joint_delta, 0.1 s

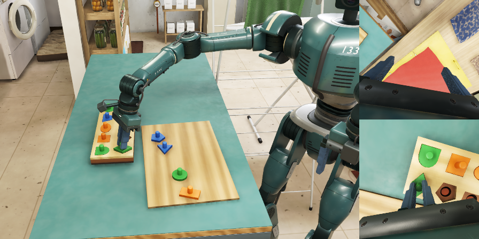R joints 81 47 -90 60 -98 68 24, 617 -406 59, 25 -4 -97, -16 -99 0, 15. L joints 103 50 -89 95 -80 100 -134, 480 254 240, 0 0 -100, 0 100 0, 110. Torso joints 445. Base. Camera 1133 421 755, -58 -62 -53, -73 69 0

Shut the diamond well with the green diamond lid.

R493498499498498493501496 B500500500
